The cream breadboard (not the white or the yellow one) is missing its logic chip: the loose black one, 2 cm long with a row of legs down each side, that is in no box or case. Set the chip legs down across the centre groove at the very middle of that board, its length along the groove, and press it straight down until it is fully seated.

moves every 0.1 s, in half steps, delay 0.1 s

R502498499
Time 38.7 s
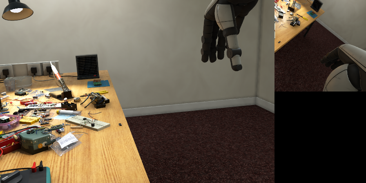C513 R556525432500600500483500599136t521485675i530648677m506649678r482650673l460647646e653405391

R503502501
R503514501e500516500
R503530501e500532500
R502542499e498542501
R500550500e494542500
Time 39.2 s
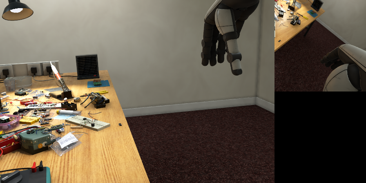C513 R556530432500600500483500599136t521485675i530648677m506649678r482650673l460647646e652410391

R500548500e494542500
R503542501e498542501
R503538501e502542499
R503540501e500542500
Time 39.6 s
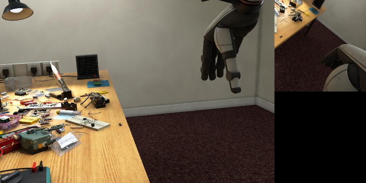C513 R556540432500600500483500599136t521485675i530648677m506649678r482650673l460647646e652420392

R502542499e500542500
R502540499e500542500
R502538499e502542499
R503536501e502542499
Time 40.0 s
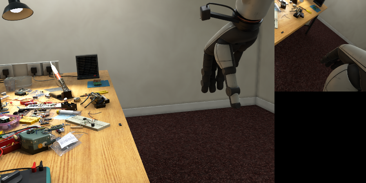C513 R556548432500600500483500599136t521485675i530648677m506649678r482650673l460647646e652427392

R503530501e506542500
R500518500e506530500
hold
hold
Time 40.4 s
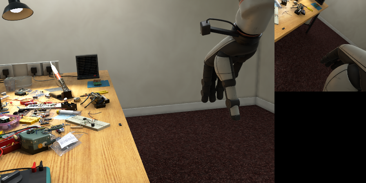C513 R555555432500600500483500599136t521485675i530648677m506649678r482650673l460647646e653435391

R503500501
hold
hold
Rm500499500
Ri498500500m500483501r500491501l500499501
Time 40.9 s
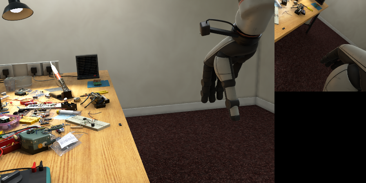C513 R556555432500600500483500599136t521485675i530648677m506649678r482650673l460647646e653435391

Ri495500500m501438481r500454496l502475509
Ri493500499m502419447r502414462l507431500
Ri494500499m503437436r503423433l510412463
Rm502474453r503458429l507439435
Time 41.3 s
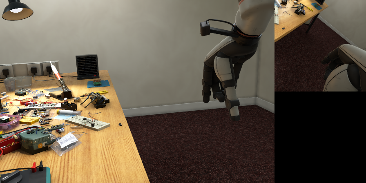C513 R556555432500600500483500599102t521484675i523648676m507567630r484566637l467577645e653435391

Rm501494480l503478442
Rm500498491r501499486l500499472
Rm500500494r500500497l501500495
Rt500501500i499493502r500500498l501500496
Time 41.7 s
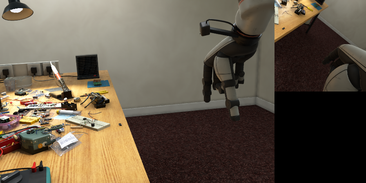C513 R556555432500600500483500599099t521484675i522648676m508561608r486557596l469555588e653435391

R501498502t500507501i499486502
R497498503t500512502i500482502m500500499
R490498508t500516501i500487500
R487500511t500513500i500489500
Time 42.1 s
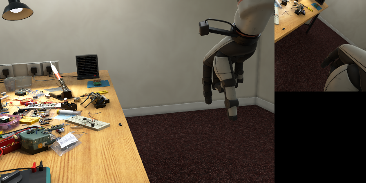C513 R555555432500600500483500599082t522493677i521632678m508562606r486557594l470555585e652435391

R482500515t500510500i500489500
R474498517t500510500i500488500
R469498521t500512500i500488498
R466498524t500511500i500488490
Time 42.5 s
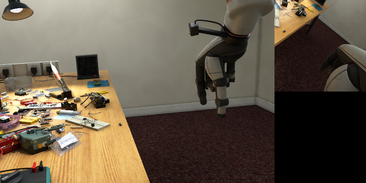C513 R549555436500600500483501599057t522510677i521616678m508562606r486557594l470555585e646436393

R461498528501498502500t500510500i501488483
R459498529t500509495i502489481
R457498529t500510488i502490488
R457498529t501510482i502490495
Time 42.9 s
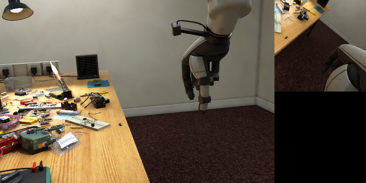C513 R541555441500600499482501598038t522522674i523601659m508562606r486557594l470555585e640437394

R455498530t500506487i501494499
R455498530501498502500t501506489i501495500
R457498529t501509494i500495500
R457496529t502510496
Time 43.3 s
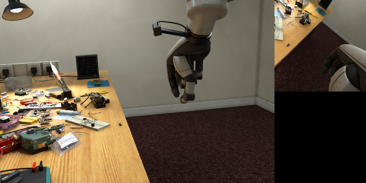C513 R529555448500600499481501598022t523533656i525592657m509562605r486557594l470555585e629441398

R457498529t501509499i500497500
R456498532t501504500
R456498532503498501500
R457496529t500502500
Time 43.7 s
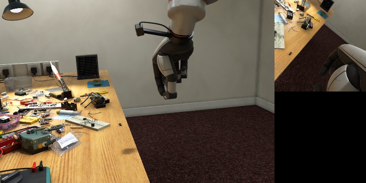C513 R519555455501600500480501598013t524541655i525590657m509561605r486557594l470555585e621445401

R457498529t500499500
R457500529t500503498i501495498m500500498r500500498l500501498
R455502530t500502500i500499500m500501500r499500500l500501500
R456504527501498502500t500504499i500496499m500500499r500500499l500500499
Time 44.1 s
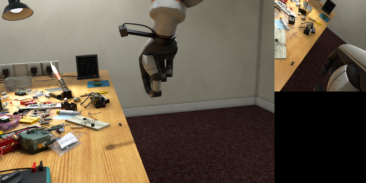C513 R509555462501600500480500598010t524544654i525588656m509561604r486557593l470556583e613451405

R460508526t500500501i499502501m500500502r500500501l500500501
R466510524i500501500
R471510520
R474510517
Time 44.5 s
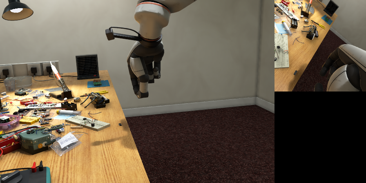C513 R501557467501600500479500598010t524544655i525589657m509561605r486557594l469556584e606457408

R474512517
R476514516
R478514516
R478516516
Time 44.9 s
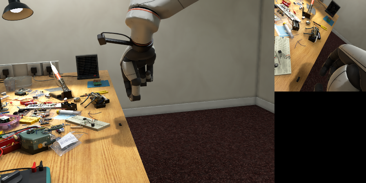C513 R495561471501600500479500598010t524544655i525589656m509561606r486557594l469556584e600462410

R479518513
R481518513
R485516511
R488514508
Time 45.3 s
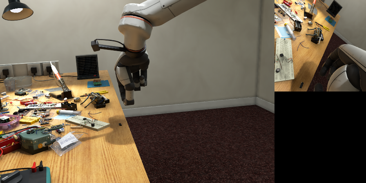C513 R491565474500600500479500598010t524544655i525589656m509561606r486557594l469556584e596468412

R491510505
R495504504
R499502503
hold
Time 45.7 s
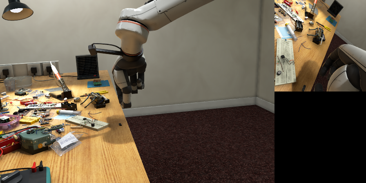C513 R489567475500600500479500598010t524544655i525589656m509561606r486557594l469556584e595470413

hold
hold
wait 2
R503494497
hold
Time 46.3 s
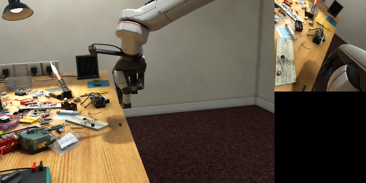C513 R489567475500600500479500598010t524544655i525589656m509561606r486557594l469556584e595470413

hold
hold
R501508496t500501500
R496518489t500504499i500497499m500500498r500500499l501500499
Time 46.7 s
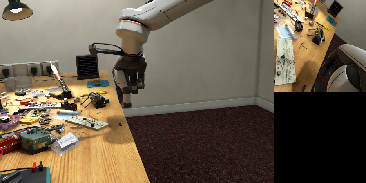C513 R489567474500600500479500598010t524544655i525589656m509561606r486557594l469556584e595469413

R492532482503498501500t500502500i500498500m500501500r500500501l501500500
R489538479504498501500t500503499i500497499m500501499r500500499
R491538480504498501500t501505498i501494498m500500496r500500496l500500497
R493534485t500500499i500499500m500500501r500500499l500499500
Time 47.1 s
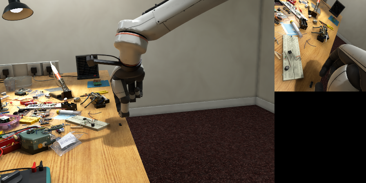C513 R487575470500600502478498598005t525548654i525586656m509562603r486557593l470556584e592473411

R497524492503500501500t500498501i500501501r500500501l500500501
R500520494
R501516497
R502514499
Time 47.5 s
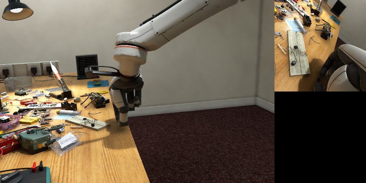C513 R486580469500600503478497598007t524546654i525588657m509562605r486557593l470556584e590475411

R502508499
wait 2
Ri499500500
Rt500503500i500497500
Rt500505500i500495500
hold
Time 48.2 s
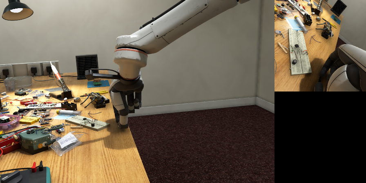C513 R486581469499600503478497598007t524546654i525587656m509562605r486557593l470556585e590475411

Rt500503500i501495500
Rt500502500i501495500
Rt500499499i500499499
Rt500502498i500497498m500500496r500501496l501500497
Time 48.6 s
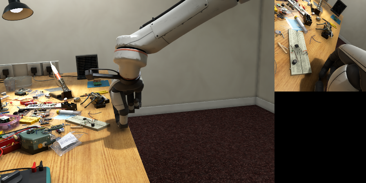C513 R486581469499600503478497598001t525550655i526583657m509562605r486557593l470556585e590475411

Ri500498498r500500496
Rt500504499i500497499m500500495r500500496l501501496
Rm500500495r500500496l501501496
Rr500500496
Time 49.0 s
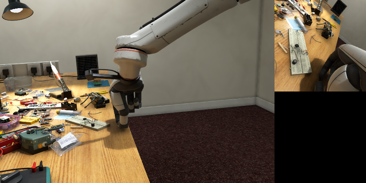C513 R486581469499600503478497598001t524550654i526583656m509562601r486557589l470556581e590475411

Rm500500496r500501496l500501497
Rm500500496r500501496l500501497
hold
R502492499m500501496r499501497l500501497
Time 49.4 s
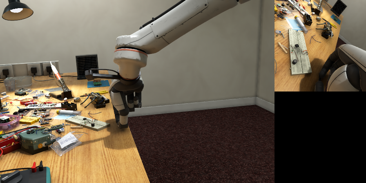C513 R486581469499600503478497598001t524550654i525583656m509562595r486558584l470558576e590475411

R502482499
R502470499
R500462500t501503499i501496499r500502499
R493458504499496503500
